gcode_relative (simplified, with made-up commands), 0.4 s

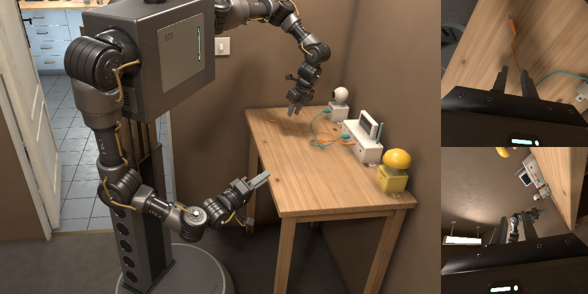R 366 78 118, 38 91 19, -31 31 -90, 30. L 273 609 91, -25 6 -97, 52 85 -8, 28. Base. Camera 721 -839 849, -41 74 -53, 87 49 0

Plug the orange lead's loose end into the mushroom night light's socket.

T2 G91 G1 X-72.7 Y23.0 Z-19.0 A7.1 B5.7 C24.7 S28.0
